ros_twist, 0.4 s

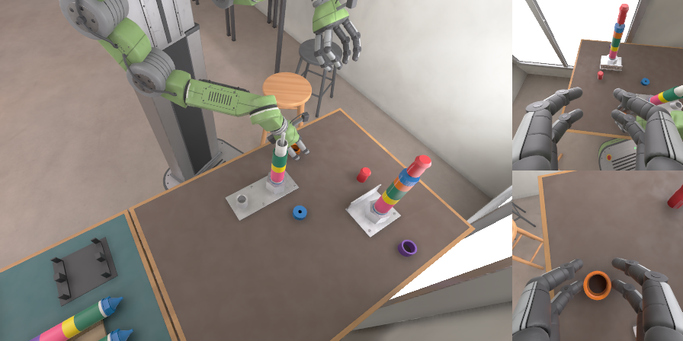R 443 47 28, 30 45 -84, 83 -55 0, 41, tips 18 -28 146, 18 29 147, -18 29 147, -18 -29 147. L 467 156 309, 64 -18 -74, -28 -96 0, 44, tips 18 30 147, 18 -30 146, -18 -30 146, -18 30 147. Camera 670 -509 747, -33 45 -83, 80 60 1

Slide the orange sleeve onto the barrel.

right_twist: {linear: {x: 0.000, y: 0.000, z: 0.000}, angular: {x: 0.00, y: 0.00, z: 0.00}}
right_gripper: {position: 0.027}
right_thumb: {thumb_x: 0.000, thumb_y: 0.005, thumb_z: -0.001}
right_index: {index_x: 0.000, index_y: -0.013, index_z: -0.003}
right_middle: {middle_x: 0.000, middle_y: -0.011, middle_z: -0.002}
right_ring: {ring_x: 0.000, ring_y: 0.013, ring_z: -0.003}
left_twist: {linear: {x: 0.000, y: 0.000, z: 0.000}, angular: {x: 0.00, y: 0.00, z: 0.00}}
left_gripper: {position: 0.045}
left_thumb: {thumb_x: 0.000, thumb_y: 0.000, thumb_z: 0.000}
left_index: {index_x: 0.000, index_y: 0.000, index_z: 0.000}
left_middle: {middle_x: 0.000, middle_y: 0.000, middle_z: 0.000}
left_ring: {ring_x: 0.000, ring_y: 0.000, ring_z: 0.000}
